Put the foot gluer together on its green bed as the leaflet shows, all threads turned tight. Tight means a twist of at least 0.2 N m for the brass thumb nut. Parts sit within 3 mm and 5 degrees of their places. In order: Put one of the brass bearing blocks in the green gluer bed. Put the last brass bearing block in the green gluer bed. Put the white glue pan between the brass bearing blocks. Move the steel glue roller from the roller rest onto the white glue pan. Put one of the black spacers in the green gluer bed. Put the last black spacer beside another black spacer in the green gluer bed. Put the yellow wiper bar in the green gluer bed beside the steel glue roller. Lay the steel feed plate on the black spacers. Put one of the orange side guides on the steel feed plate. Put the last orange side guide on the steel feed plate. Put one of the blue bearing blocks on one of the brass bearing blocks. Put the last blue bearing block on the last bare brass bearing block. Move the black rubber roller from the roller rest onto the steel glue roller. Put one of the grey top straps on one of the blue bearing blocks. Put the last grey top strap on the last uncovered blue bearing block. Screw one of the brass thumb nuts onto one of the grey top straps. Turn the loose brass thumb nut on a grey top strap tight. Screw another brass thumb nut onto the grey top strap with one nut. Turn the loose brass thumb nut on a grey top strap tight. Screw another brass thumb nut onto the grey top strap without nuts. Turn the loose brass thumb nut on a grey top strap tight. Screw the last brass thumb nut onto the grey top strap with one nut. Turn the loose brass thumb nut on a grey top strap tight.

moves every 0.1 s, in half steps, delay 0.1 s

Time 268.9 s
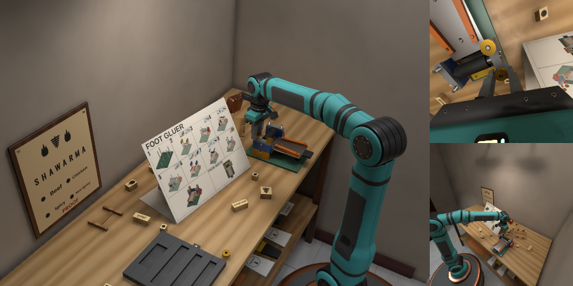C535 R546751615501600499435500424025

hold
R500498498500524500500
R500498498500564500500
R500498498500602500500
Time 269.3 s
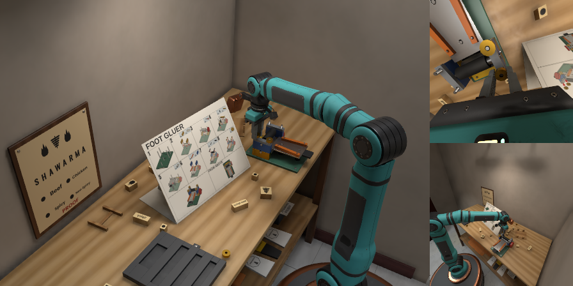C535 R546751615500600499429500429024

R500498498502620500500
R500498498500624500500
R500496498500624498500
R500496498500624498500
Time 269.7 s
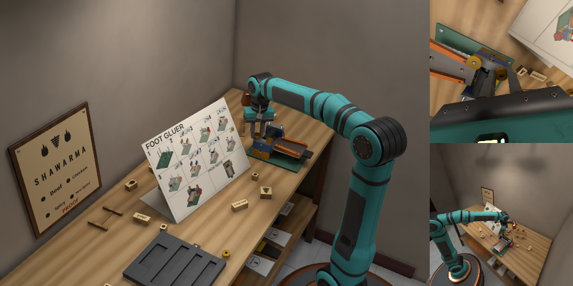C535 R546751615500600499400500495024

R500496498500624498500
R500496498500624498500
R501496496500624498500
R501496496500624498500
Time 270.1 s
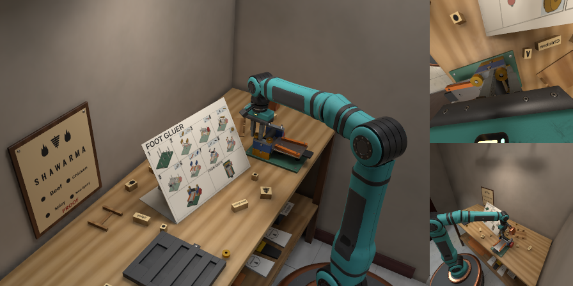C535 R545751615500600499426500567024

R501496496500626498500
R501496496498626498500
R501496496498624498500
R503496496498624500500
